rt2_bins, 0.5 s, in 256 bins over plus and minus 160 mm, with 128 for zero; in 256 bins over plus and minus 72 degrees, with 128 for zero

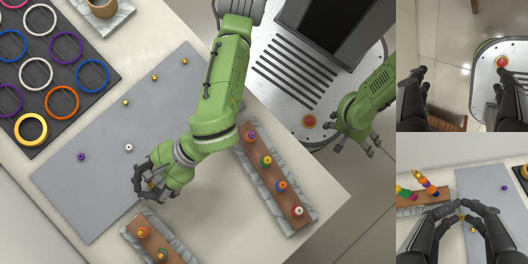R 595 -94 863, 60 -22 -77, -35 -94 0, 0, tips 18 -7 146, 18 5 146, -18 12 147, -18 -14 147. L 140 240 393, -2 20 -98, 0 -98 -20, 126, tips 18 74 147, 18 -74 147, -18 -74 147, -18 74 147. Base. Camera 589 38 2146, -11 -9 -99, -59 81 0

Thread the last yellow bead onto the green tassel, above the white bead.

0 81 217 157 127 128 133 255 128 128 128 128 128 128 128 128 128 128 128 128 128 128 128 128 128 128 0 128 128 128 128 128 128 128 128 128 128 128 128 128 128 128
